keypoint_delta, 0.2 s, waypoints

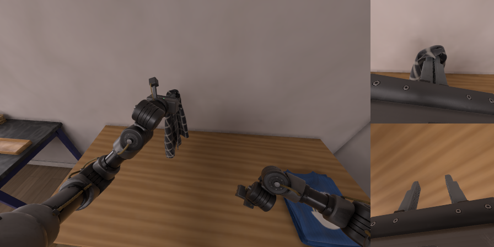R 285 717 286, 9 93 37, 90 8 -42, 51. L -56 315 531, 26 25 93, 96 1 -27, 2. Base. Head 7 41. Camera 1648, 0 66 75, 100 0 0

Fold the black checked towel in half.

R500500500 L500500500495500501504500499 B500500500
